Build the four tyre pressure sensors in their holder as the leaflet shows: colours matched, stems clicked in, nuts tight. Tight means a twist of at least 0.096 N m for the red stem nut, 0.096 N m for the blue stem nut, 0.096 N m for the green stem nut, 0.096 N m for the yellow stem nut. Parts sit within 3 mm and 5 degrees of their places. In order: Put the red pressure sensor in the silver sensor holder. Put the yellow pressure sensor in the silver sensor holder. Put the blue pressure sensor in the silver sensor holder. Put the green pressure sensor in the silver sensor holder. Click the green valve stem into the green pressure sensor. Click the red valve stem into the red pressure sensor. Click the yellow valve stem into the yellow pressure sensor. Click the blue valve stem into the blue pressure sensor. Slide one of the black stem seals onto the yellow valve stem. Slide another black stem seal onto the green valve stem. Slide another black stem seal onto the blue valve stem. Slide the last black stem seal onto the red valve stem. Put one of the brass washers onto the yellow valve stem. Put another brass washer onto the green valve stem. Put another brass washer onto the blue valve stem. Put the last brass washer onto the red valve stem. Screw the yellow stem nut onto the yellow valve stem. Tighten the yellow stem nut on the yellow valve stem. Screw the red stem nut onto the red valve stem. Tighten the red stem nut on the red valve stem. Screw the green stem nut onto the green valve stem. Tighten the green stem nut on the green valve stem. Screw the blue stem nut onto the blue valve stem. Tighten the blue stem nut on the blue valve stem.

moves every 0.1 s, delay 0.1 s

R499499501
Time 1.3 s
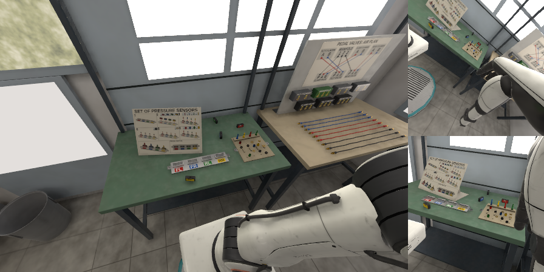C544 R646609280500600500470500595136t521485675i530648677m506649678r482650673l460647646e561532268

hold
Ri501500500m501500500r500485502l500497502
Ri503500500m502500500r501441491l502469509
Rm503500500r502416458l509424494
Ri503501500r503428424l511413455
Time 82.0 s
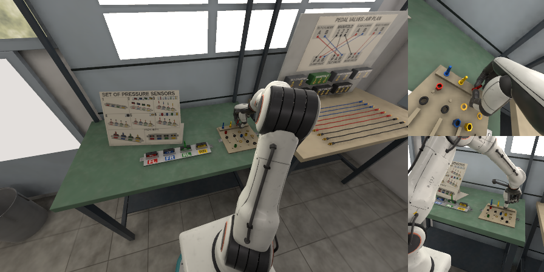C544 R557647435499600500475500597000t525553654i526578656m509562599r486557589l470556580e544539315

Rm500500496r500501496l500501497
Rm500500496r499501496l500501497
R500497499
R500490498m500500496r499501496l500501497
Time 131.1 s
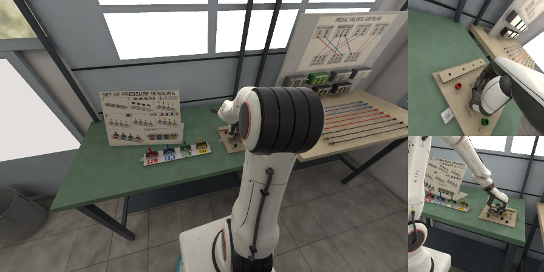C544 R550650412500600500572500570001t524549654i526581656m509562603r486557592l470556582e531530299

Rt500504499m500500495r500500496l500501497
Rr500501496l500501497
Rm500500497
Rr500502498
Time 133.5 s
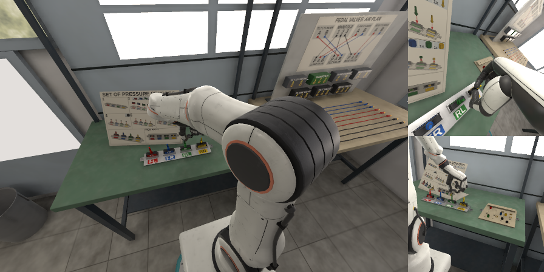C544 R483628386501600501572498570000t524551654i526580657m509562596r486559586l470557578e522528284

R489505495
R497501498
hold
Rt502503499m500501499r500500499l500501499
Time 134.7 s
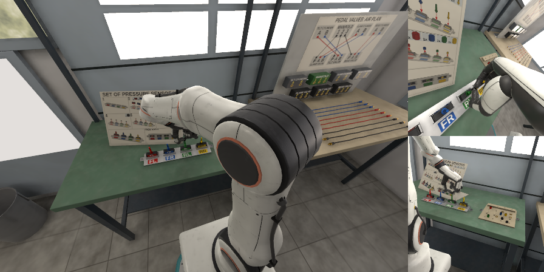C544 R478630384495600495571507570000t525551655i526580657m509563595r486559585l469558577e522528285

R502516500496500505500
R501522499
R501523499
R501518500t500502499i500498499
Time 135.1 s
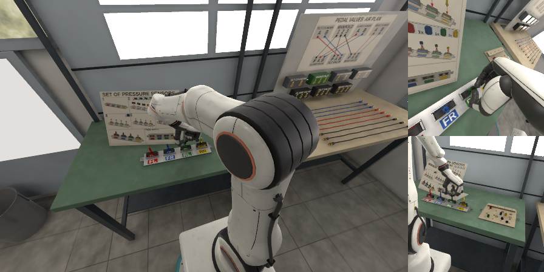C544 R478637384489599490571514569000t525551655i526580657m509563595r486559585l469558577e520528288

R501511499t500501500i500499500
Rt500499500i500501500
R501500500t500499500
Rt500498500i500502500
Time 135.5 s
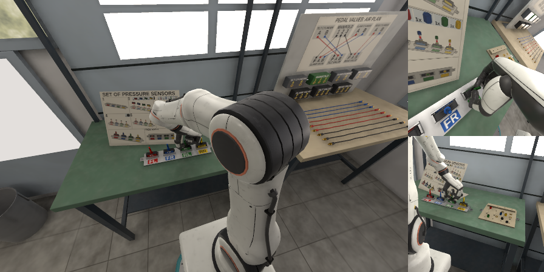C544 R478641384489599490571514569001t525550655i526581657m509563595r486559585l469558577e520529289

Rt501498500i500503500
Rt500494500i499507500m500500502r500500501l500500501
Rm500499506r500498504l500499502
Rt499497500m500499507r500497505l500500504
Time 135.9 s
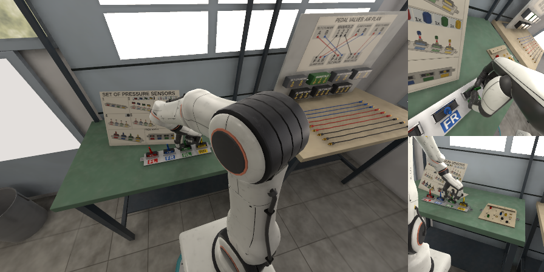C544 R478641384489599490571514569008t525546655i526586657m509563596r486559585l469558577e520529289

Rt499500500m500499507r500498505l500500502
Rm500500503l500500502
Rm500500503r500500503l500500502
Rt500501500r500501502
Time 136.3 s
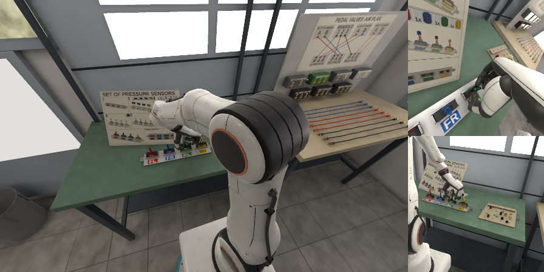C544 R478641384489599490571514569010t524544655i525589657m509561604r486556592l469557581e520529289

Rr500501502l501500502
hold
R501498499l501499501
R501490499r500500501l500499501
R502480500l500499501
R506470501501501499500l500499501
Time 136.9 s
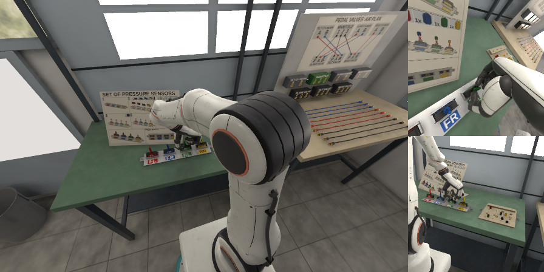C544 R478639384489599491571514569009t525545655i525589657m509561605r486557594l469556583e521528287

R513466501501502499500l501499501
R527473504500504499500
R541484507500506499500
R549493508501506498500
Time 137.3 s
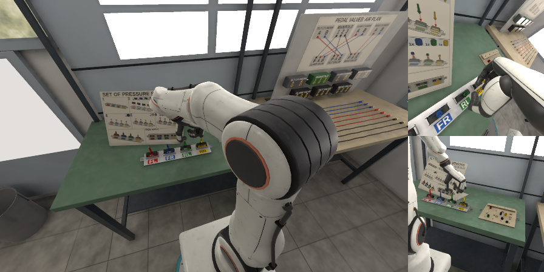C544 R487627386490599492574513566009t525545655i525589657m509561605r486557594l470555584e525527282

R551497507501506498500
R550500508501507498500
R550504508502507497500
R550506508502506497500
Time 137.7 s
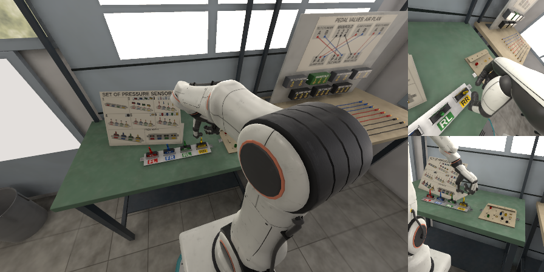C544 R508626390491599494580511559009t525545655i525589657m509561605r486557594l470555584e528527279

R550508507501507497500
R549510508501507496500
R549512508502506496500
R548514507502507497500
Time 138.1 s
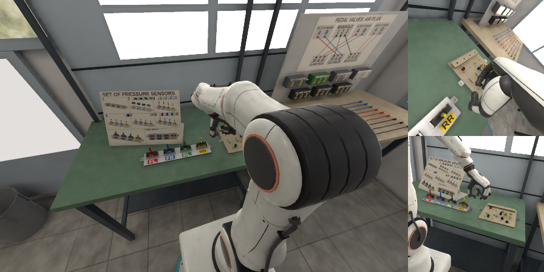C544 R529629393494600496586507551009t525545655i525589657m509561605r486557594l470555584e529527281

R548515507501507497500
R548516507501507497500
R547516507502507496500
R544517507502506496500
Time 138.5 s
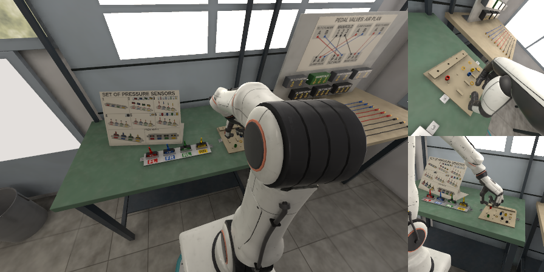C544 R550636397496600498591505542009t525545655i525589657m509561605r486557594l470555584e530528287

R540517507501505497500
R531514505501504497500
R522510502501504498500
R512505501501502498500
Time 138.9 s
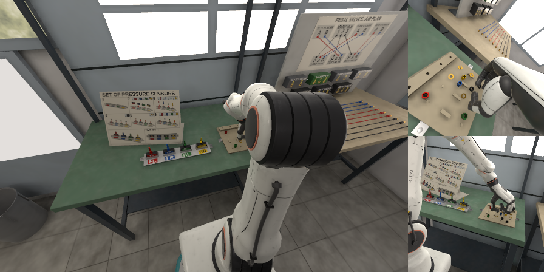C544 R565642400499600499593502536009t525545655i525589657m509561605r486557594l470555584e532529293

hold
hold
hold
hold
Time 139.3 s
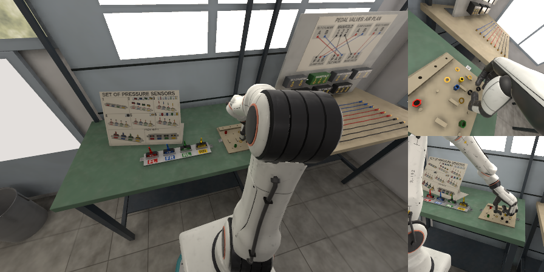C544 R567643400500600500594500535009t525545655i525589657m509561605r486557594l470555584e532529294

hold
hold
R499508499
R499516499
R500517499
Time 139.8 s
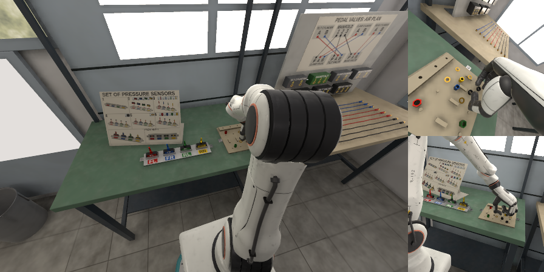C544 R567646400500600500594500535009t525545655i525589657m509561605r486557594l470555584e532530296

R500512500
R500506500
hold
hold
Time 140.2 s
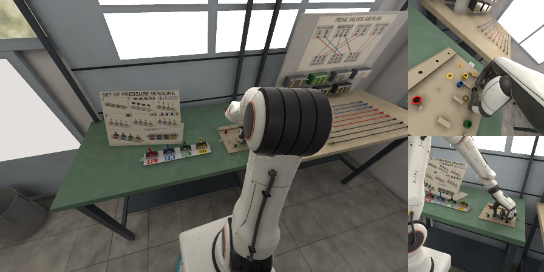C544 R567650400500600500594500535009t525545655i525589657m509561605r486557594l470555584e532530298

Rt500502500i500497500
Rt500505500i500495500
Ri500495500
Ri501495500
Rt500502500i501495500
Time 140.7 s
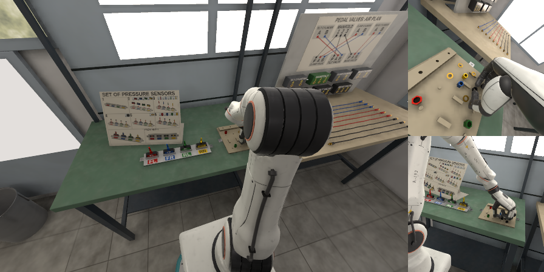C544 R567650400500600500594500535002t525549655i525584657m509561605r486557594l470555584e532530298

Rt500502500i500498500
Rt500499499i500498498r500500499
Rt500500499i500498498m500500496r500500496l500501497
R500500499t500502498i501496498m500499495l501500496
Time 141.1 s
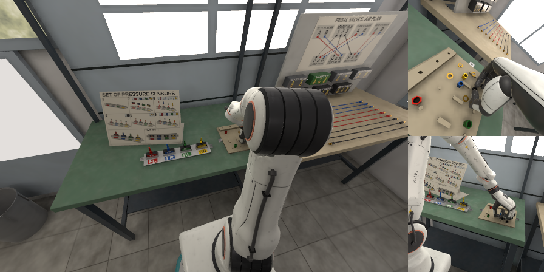C544 R567650400500600500594500535001t525549655i526582657m509561605r486557594l470555584e532530298

Rt500503499i500497500r500500496l501500496
Rm500500496r500500496l500501496
Rm500501496l500501497
Rr499501497
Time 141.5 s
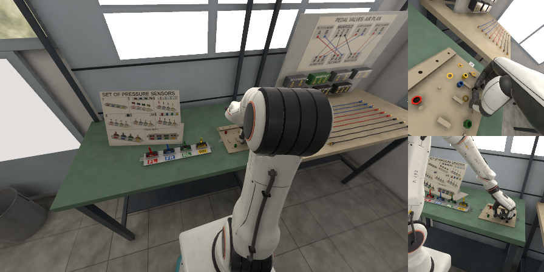C544 R567650400500600500594500535000t524550654i526581657m509561599r486557588l470556579e532530297

R500499499m500501497r499502498l500501499
R500496499
R500491499
R498484500
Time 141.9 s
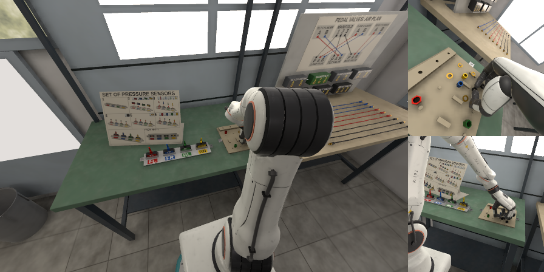C544 R567649400500600500594500535000t524550654i526580657m509562595r486558586l469558577e532530296

R494477499
R484470496500498500500
R473466494500497500500
R462468492500497500500
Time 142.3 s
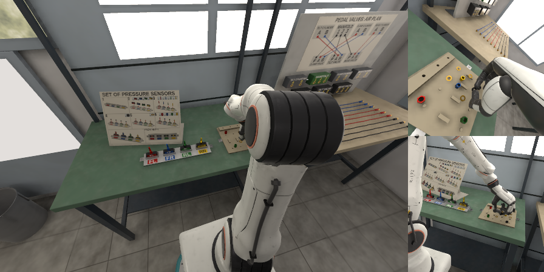C544 R562638399500600500593500537000t524550654i526580657m509562595r486558586l469558577e531528288

R456474491499497500500
R453479491499497501500
R451482491499497501500
R449485490499496501500
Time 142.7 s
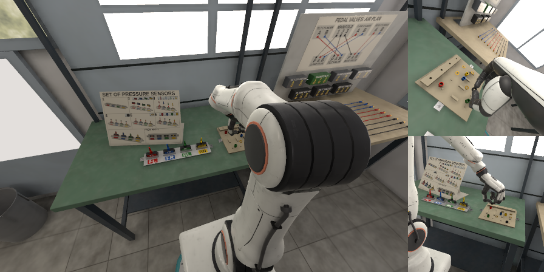C544 R543627396501600501592499540000t524550654i526580657m509562595r486558586l469558577e529527281

R448488490499496501500
R449491490499497502500
R448493490499497502500
R448496490499497501500
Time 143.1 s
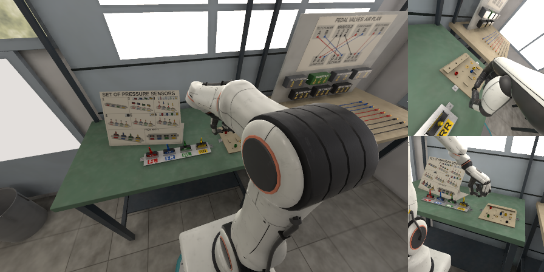C544 R521622391501600501590499544000t524550654i526580657m509562595r486558586l469558577e528527280

R448497490499496501500t501503500i501498499r500501499
R448500490
R448502490499497502500
R448504490499496501500
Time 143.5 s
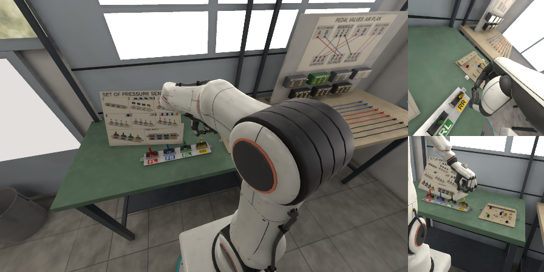C544 R498621387501600501588498548000t525551655i526580657m509562595r486559585l469558577e524527284

R448505490499496501500
R448508489499497502500
R449510489499497502500
R452512490499497501500
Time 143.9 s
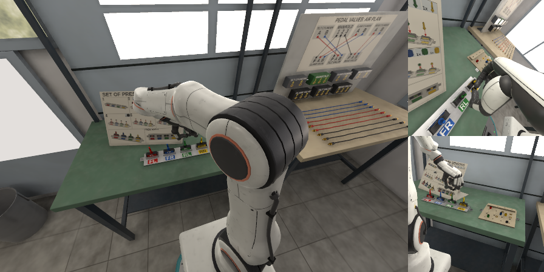C544 R476624382501600501585499552000t525551655i526580657m509562595r486559585l469558577e515529289

R456512492499497501500
R465511493500497502500
R476508495
R488504498
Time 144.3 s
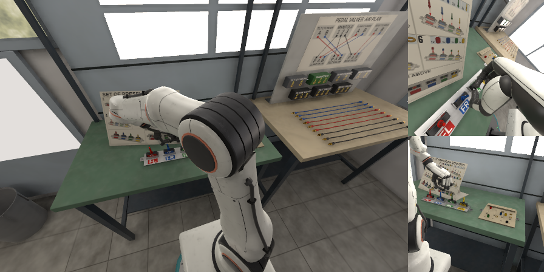C544 R459629379501600500583499556000t525551655i526580657m509562595r486559585l469558577e507532293

R497501499499499501500
hold
hold
R501499500
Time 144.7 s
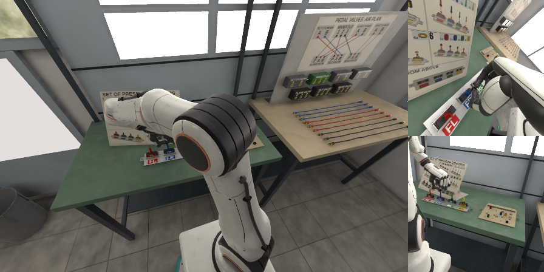C544 R456629378501600500583500556000t525551655i526580657m509562595r486559585l469558577e507532293

Rt501503498i500497499
hold
hold
hold
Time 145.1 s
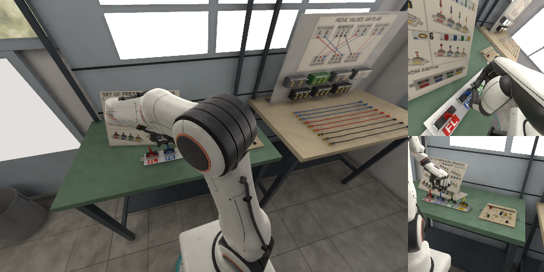C544 R456629379500600500583500556000t526551655i526580657m509562595r486559585l469558577e507532293

hold
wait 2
R502499500
hold
hold
